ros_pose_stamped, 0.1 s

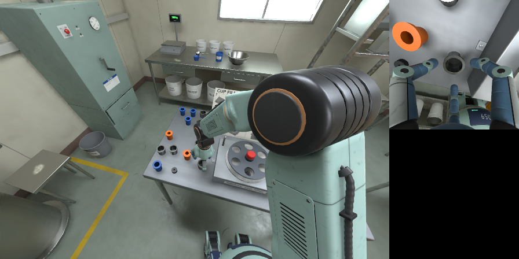R 385 197 76, 0 0 -100, -39 -92 0, 71, tips 0 -43 146, 37 22 146, -38 22 146. Base. Camera 51 215 706, 66 5 -75, 7 -100 0
pose: {position: {x: 0.3853, y: 0.1966, z: 0.0761}, orientation: {x: -0.980, y: 0.200, z: -0.001, w: 0.000}}
gripper: {position: 0.0707}
thumb: {thumb_x: 0.0000, thumb_y: -0.0432, thumb_z: 0.1461}
index: {index_x: 0.0375, index_y: 0.0216, index_z: 0.1464}
middle: {middle_x: -0.0376, middle_y: 0.0221, middle_z: 0.1462}
base: {forward: 0.0000, left: 0.0000, turn_left: 0.000}

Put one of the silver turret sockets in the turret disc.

pose: {position: {x: 0.3860, y: 0.1969, z: 0.0732}, orientation: {x: -0.980, y: 0.201, z: -0.001, w: 0.001}}
gripper: {position: 0.0710}
thumb: {thumb_x: 0.0000, thumb_y: -0.0430, thumb_z: 0.1461}
index: {index_x: 0.0381, index_y: 0.0211, index_z: 0.1465}
middle: {middle_x: -0.0373, middle_y: 0.0218, middle_z: 0.1462}
base: {forward: 0.0000, left: 0.0001, turn_left: 0.000}
